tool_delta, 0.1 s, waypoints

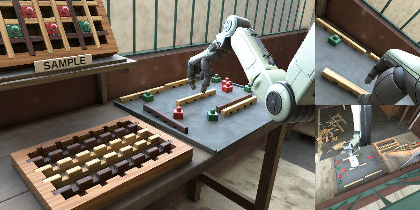R 165 329 1013, -1 100 -1, -63 1 77, 15, tips 19 32 148, 20 80 150, 8 52 89, -13 49 79. Base. Camera 393, 1 37 93, 100 -3 0

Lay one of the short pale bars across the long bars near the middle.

R497502505499500502501t500499500i500500500m500500500r500500500 B500500500
